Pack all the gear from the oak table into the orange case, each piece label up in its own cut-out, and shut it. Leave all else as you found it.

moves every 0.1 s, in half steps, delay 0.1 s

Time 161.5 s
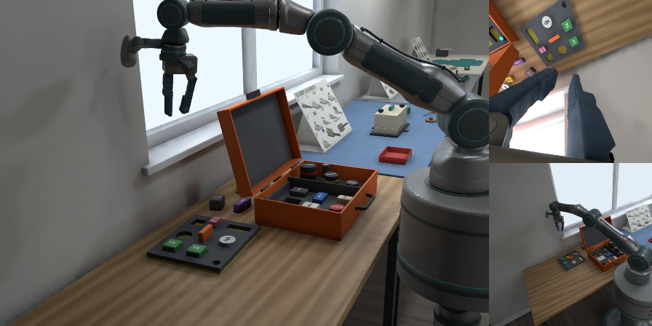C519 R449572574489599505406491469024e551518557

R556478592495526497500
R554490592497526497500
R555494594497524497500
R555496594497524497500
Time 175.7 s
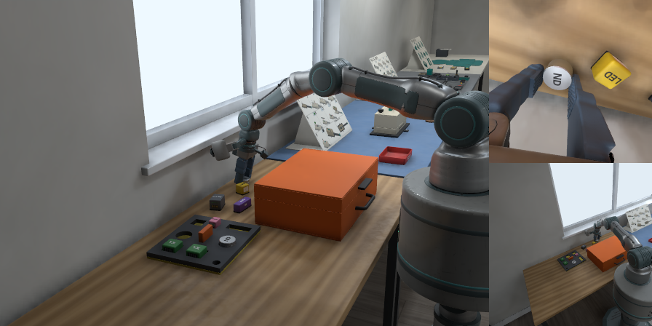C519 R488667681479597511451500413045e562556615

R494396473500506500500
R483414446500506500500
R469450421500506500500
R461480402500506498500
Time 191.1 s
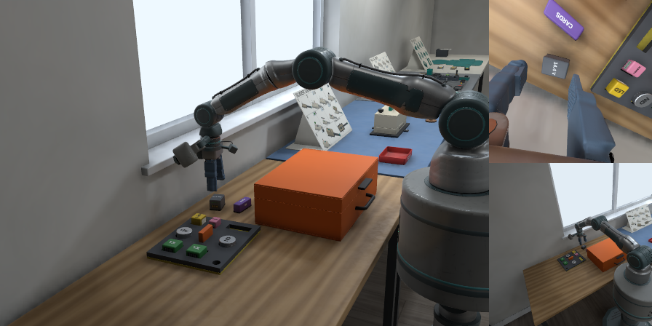C519 R468653628500600500474500403069e546548589

hold
hold
R504498499
hold
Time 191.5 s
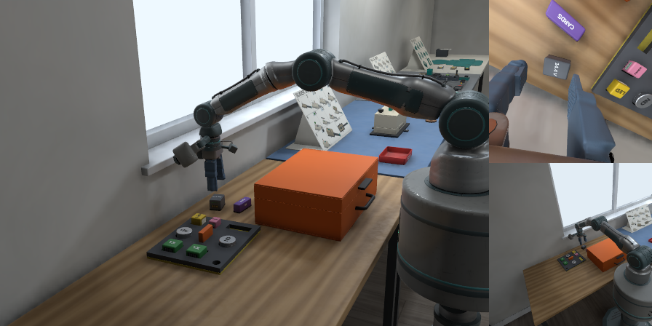C519 R468652628500600500474500404069e546549589

hold
R504526501500496502500
R505554503500492502500
R504556501500494500500
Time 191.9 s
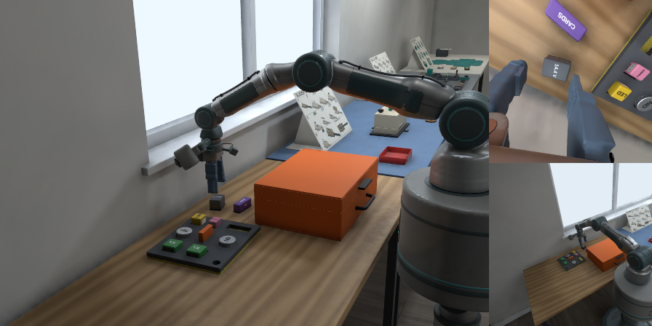C519 R468658628500600500477500403069e545552590

R502538500
R502526500
R504518499
R504508499
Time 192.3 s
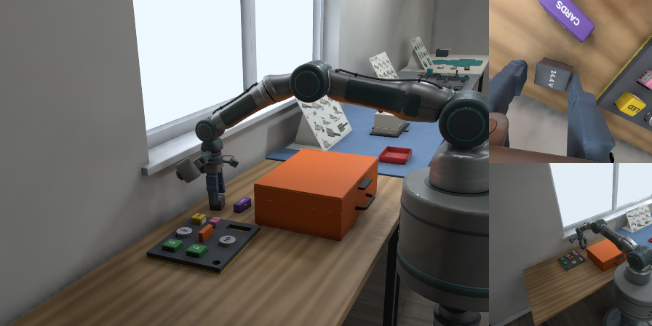C519 R468666628500600500477500403069e544557590

hold
hold
R504496499500500500460
R504496499500500500460
R502496500500500500460
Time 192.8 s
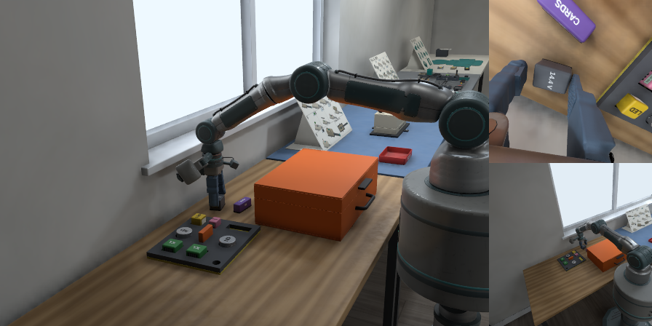C519 R468666628500600500477500403061e544557590

R502496500500500500460
R504498501500500500490
R504498499500500502490
R504498499500500500490
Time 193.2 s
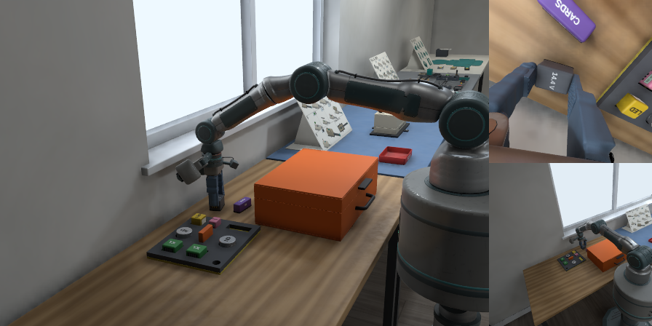C519 R468666628500600500477500403055e544557590

R502498500500500500500
hold
hold
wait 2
R509460486500512500500
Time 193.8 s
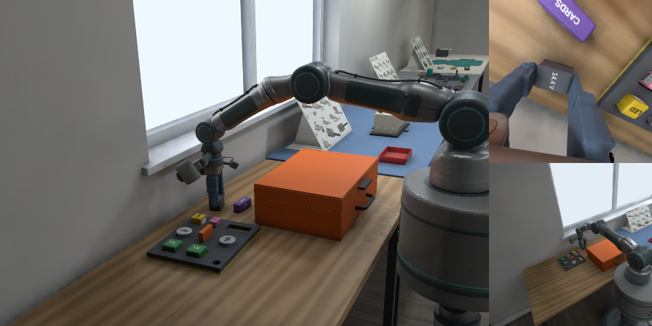C519 R468666628500600500477500403055e544558590

R515428466500524500500
R521428440500530502500
R528458417500532500500
R528478407500534498500
